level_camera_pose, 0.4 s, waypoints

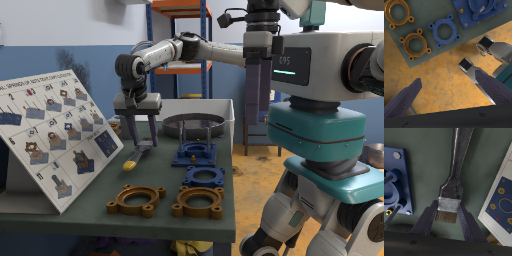R -152 290 888, 5 93 37, -99 1 12, 50. L 143 145 635, 0 100 -1, 39 1 92, 128. Base. Camera 331, -1 27 96, 100 2 0
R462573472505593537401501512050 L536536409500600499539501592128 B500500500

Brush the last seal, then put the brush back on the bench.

R461579471504593536401500512040 L536536409500600500539501592128
